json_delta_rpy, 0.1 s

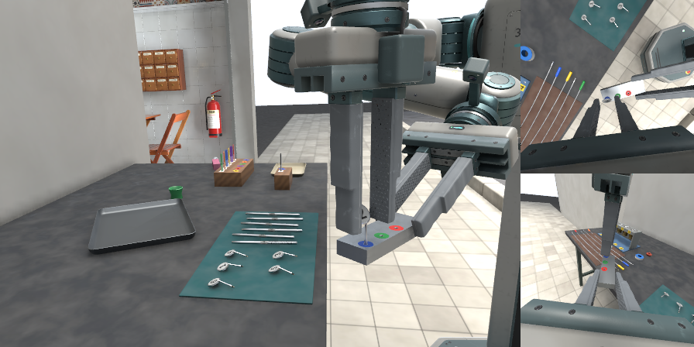R 659 -10 161, 90 0 -43, 0 -100 -1, 36. L 744 -2 191, -1 1 -100, -99 15 1, 35. Camera 1046 198 322, -63 -74 -24, -75 66 -4

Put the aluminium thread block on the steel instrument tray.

{"right": {"grip": 0.20}, "left": {"grip": 0.35}}
